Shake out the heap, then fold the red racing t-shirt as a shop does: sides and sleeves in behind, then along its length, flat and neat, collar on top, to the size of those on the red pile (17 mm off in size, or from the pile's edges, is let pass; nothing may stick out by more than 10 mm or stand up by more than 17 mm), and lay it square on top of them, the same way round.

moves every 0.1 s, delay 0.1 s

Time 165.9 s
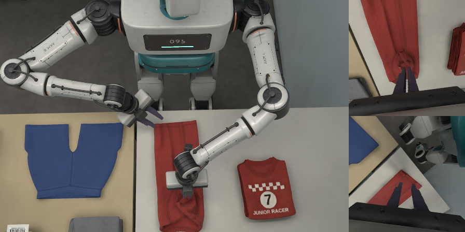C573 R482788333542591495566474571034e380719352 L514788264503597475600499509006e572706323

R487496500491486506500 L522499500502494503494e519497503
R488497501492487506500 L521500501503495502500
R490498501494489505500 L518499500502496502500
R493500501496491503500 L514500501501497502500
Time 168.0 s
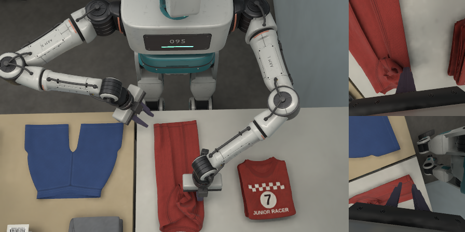C573 R475786334535593491547491588034e379717355 L523805262501596471600500502000e579714324

L489500500
L486500500
L483500500
L482500500
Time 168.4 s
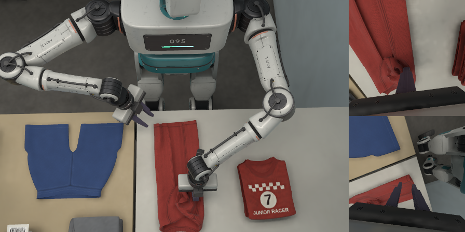C573 R475786334535593491547491588034e379717355 L518805262501596471600500502000e574715323

L481500500
L480500499
L480500499
L481501500e482499499
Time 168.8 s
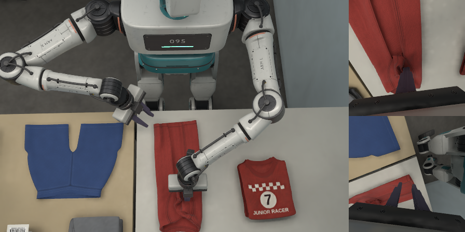C573 R475786334535593491547491588034e379717355 L509805262501596471600500502000e566716322

L481501501
L480500500
L478500500499500502500
L477500499498500503500
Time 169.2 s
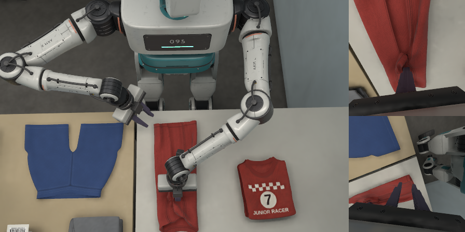C573 R475786334535593491547492588034e379717355 L500805262501596471600500502000e558717322

L478500499498501503500
L479499499498501503500
L487496500
L496493501499500501500
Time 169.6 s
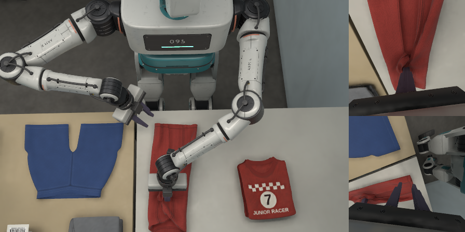C573 R475786334535593491547491588034e379717355 L491805262496595468600504501000e553719323

L501488502500500501500
L502485503
L502486503
L504489502501500500500
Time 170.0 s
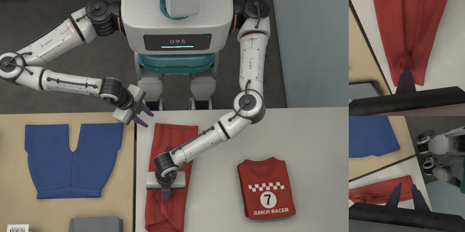C573 R475786334535593491547491588034e379717355 L491800263496595468600505501000e556715323

L508491503501501500500e508490499
L513491504501503499510
L520488506502504498509
L526485508503505498515
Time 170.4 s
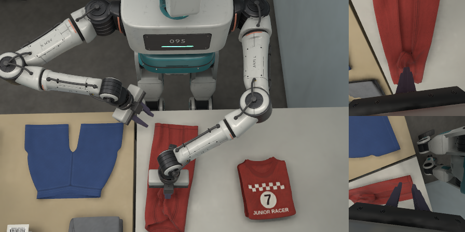C573 R475786334535593491547491588034e379716355 L496795265496595470600504498000e562710322

L530483511503506498500
L533483514503507497514
L533487515503509497500e531486506
L532490515503510497515
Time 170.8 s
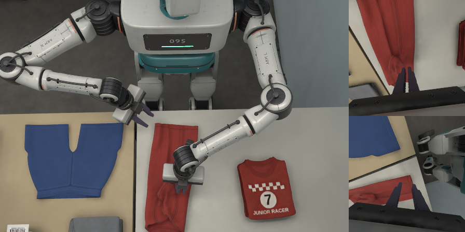C573 R475786334535593491547491588034e378717355 L509788270496596474599501488022e577704324

L531492517504511497500
L529493518504512497505
L525496517503512498500
L521498515503511498500
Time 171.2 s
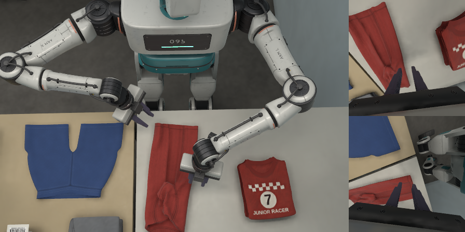C573 R475786334535593491547491588034e378717355 L523784277496598479596498471034e591702329

L515498512503508499500
L510499509502505499500
L505500504501503499500
L501500501500501500503
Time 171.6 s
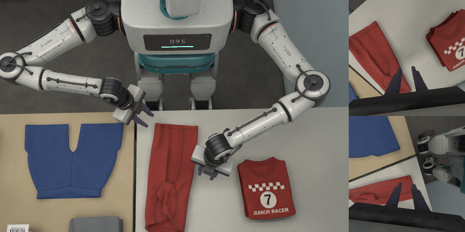C573 R475786334535593491547491588034e378717355 L529784282495598482592497460034e596702331

hold
hold
hold
hold
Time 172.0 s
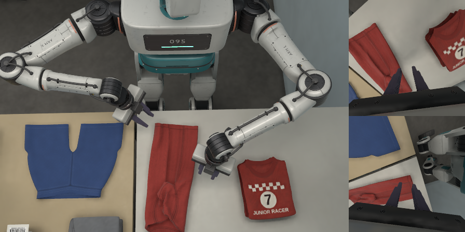C573 R475786334535593491547491588034e379717355 L529784282495598482591498460037e596702331

hold
R498499497501502500503 L500500499
R496498493502504499504 L500500498500501500505
R495497489502507497500 L500500496500502500500
R493497485503510496503 L499500495499503500505e497497499
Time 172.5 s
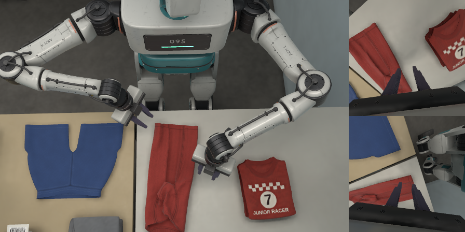C573 R474786332535593491550489586038e377717357 L529784282495598482591498459042e596702331

R492497480505512496500 L499500495499503500500
R492497476505512495503 L499500495499503500504
R493498474505513495500 L499501494499504501500
R494498472505514495503 L499500494499504501505
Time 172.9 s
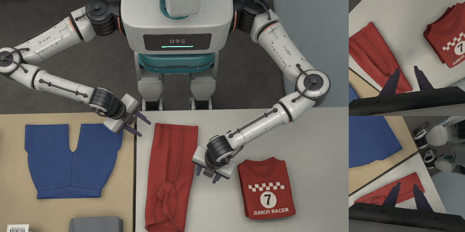C573 R471784322540591491564479574044e375717360 L528784279493598481589497454051e595702331

R495498471505513495500e502498497 L499500494499503500500
R496499470505513496500 L499500494499504500505
R498500469505514496500 L499500494499504501500
R499500468505514495505 L499500493499503501505
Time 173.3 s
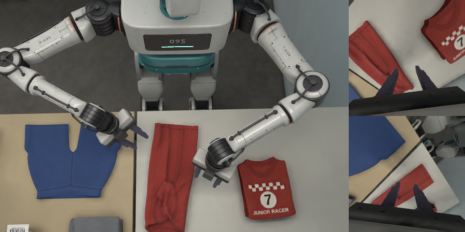C573 R469784309545589489576469557047e377717357 L528784277492598480586497449061e595703330

R500501467505513495500 L499500494499503500500
R501503465505512496500 L498500494500504500505
R502506463505512496500 L499500494500504501500
R504508461506513496505e515503481 L499500494499504501504
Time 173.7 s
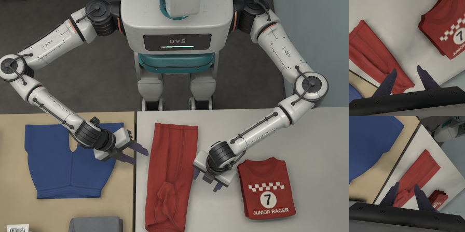C573 R469785294549587488583459538052e381719351 L527784274490597480583497444071e595704330

R505511459506513496500 L499500494498504500500
R505513458505512496500 L499500494499503500504
R505514461505511496500 L499500494499503501500
R506512465504510497503 L499500495499503501500
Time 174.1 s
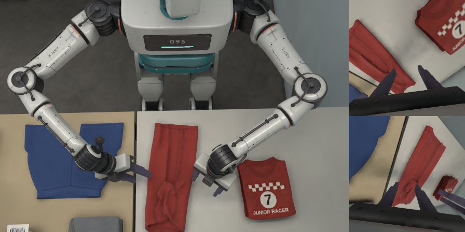C573 R471790276552585487585451518057e391723341 L527784271488597479580497440078e594705330

R505509473502508498500 L500500496
R503507482501505498500 L499500498500501500500
R501503491501503499500 L499500499500501500500
R501501497 L500500500
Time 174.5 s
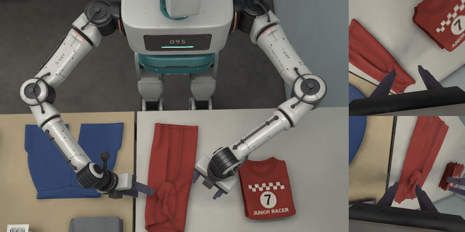C573 R473794265553583485585447507060e396726337 L527784270487597479578497438078e594706329

hold
R499500500499500500500
hold
R500500500500500500497 L500500500500500500497
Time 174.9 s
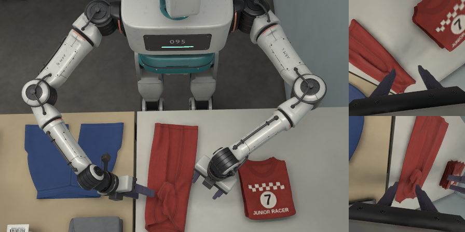C573 R473794265553583485585447506060e396726337 L527784270487597479578497438078e594706329

R501500498 L498500497499502499500
R502500495500500501491 L496500494499505498490
R502501491499500501500 L493501492498507497500
R502501488499500502491e510496493 L491501489497510497489
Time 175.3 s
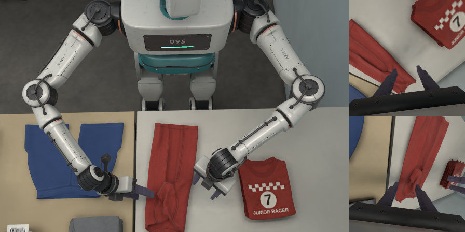C573 R473794263552584485585448506051e398726336 L525784268488597478575495434068e591706328

R503501487499501502500 L489502486497512496500
R504502486498501502492 L487502485496513495490
R503504486498501502500 L487503486496514495500
R503503487499501502491 L487504486496514495489
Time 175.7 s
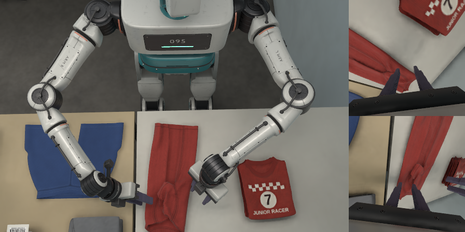C573 R475795257550585482587450507034e403725332 L520785262490596476560487421047e583707325

R503503488499500502500 L487506486496514495500
R503504488498500502492 L487506487496514495489e481502496
R502505489499501502500 L487506488496514496500
R501505491499501503492 L487506488495514496490
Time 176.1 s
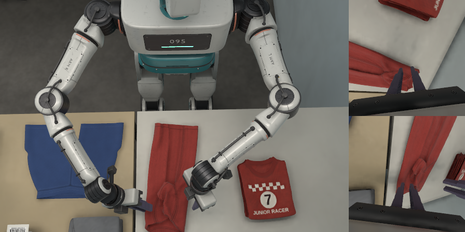C573 R476796252547586481588453507017e409726329 L514787256491596473540478411025e575709323

R502505492498501503500 L487508488495513495500
R502505493498501502491 L487509489496513495492
R502506494499500502500 L487509489496514495500
R501507495499500502500 L487510490496514495495
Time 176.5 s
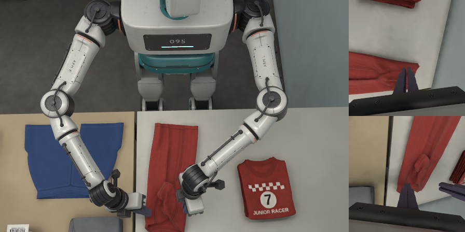C573 R477799248544587478590456507000e413727328 L509791251492595468519470406005e567713322

R501507496 L486511490497510496500
R501508497 L486514490498507498500
R501510498 L486519491
R501511498 L487523492
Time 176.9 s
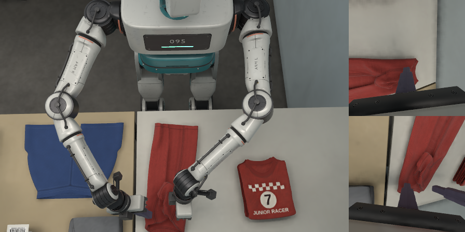C573 R477802247543588478590458507000e415729327 L502797247492594466503467406000e557719323

R501510498 L492522495499500500500
R501510499 L497519498
R500508500 L500515499
R500505500 L500511500
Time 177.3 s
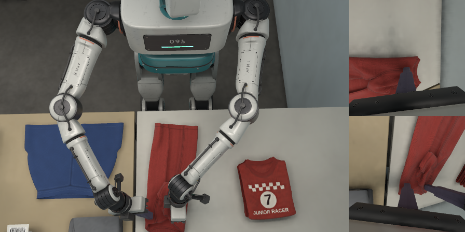C573 R478807246543588478590458507000e417731327 L499806245492594466503466406000e552725324

L500505500
R500501500
hold
hold
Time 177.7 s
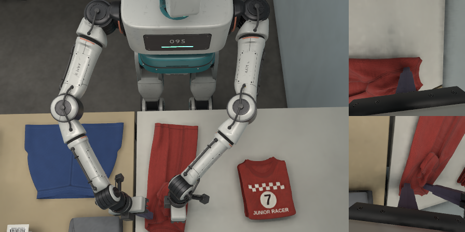C573 R478808246543588478590458507000e417732327 L499808245492594466503466406000e552726324

R500501500 L500501500
R500502500
R500502500 L500501500
R500502500 L500501500
hold
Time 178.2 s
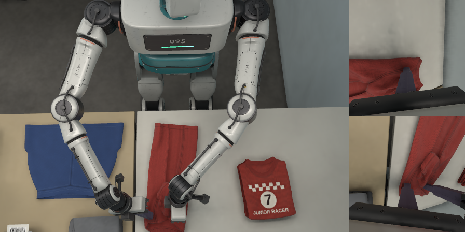C573 R478808246543588478590458507000e417732327 L500808245492594466503466406000e552726324

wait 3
L501501500
L503501500
L505500499e503496499
R500501500 L507500499
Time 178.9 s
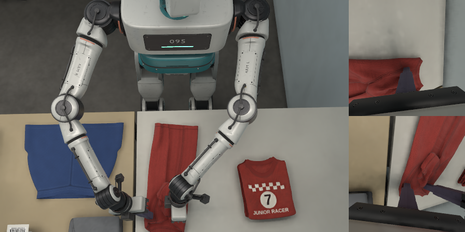C573 R478808246543588478590458507000e417732327 L500809245492594466503466406000e553726324

L509500499
L510500498
L508500498
L507500499
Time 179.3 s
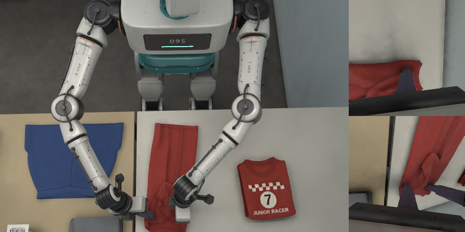C573 R478808246543588478590458507000e417732327 L504808244492594466503466406000e556725323

L506500499
L504500499
hold
hold
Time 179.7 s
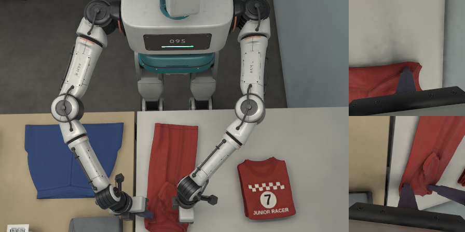C573 R478808246543588478590458507000e417732327 L506808244492593466503466406000e558725323

hold
R500497500
R500493500 L500501500
R500487500e496489499
R502483502501500500500 L500501500
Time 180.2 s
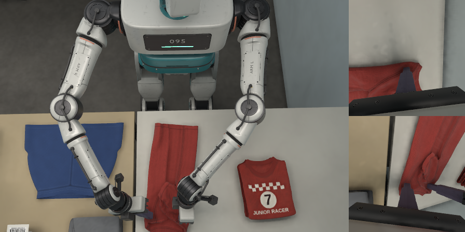C573 R478805246543588478590458507000e416730327 L506809244492594466503466406000e558725323

R507482506503500500500
R513483509506499500500
R516488509
R516494508502499501500
